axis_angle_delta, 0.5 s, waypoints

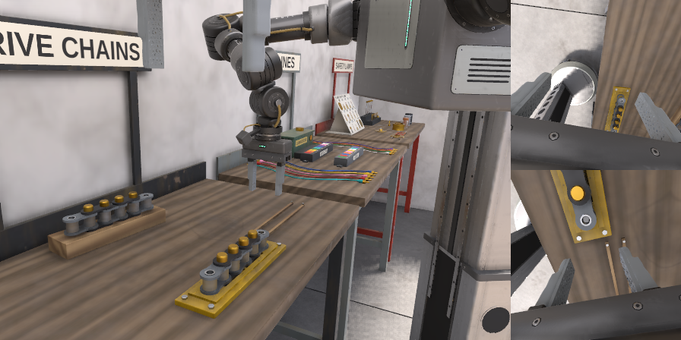R 338 -152 158, 0 0 -100, 83 -55 0, 60. L 481 380 448, -1 0 -100, 77 -64 0, 110. Base. Camera 470 760 440, -11 -96 -25, -99 11 3

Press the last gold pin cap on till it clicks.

done
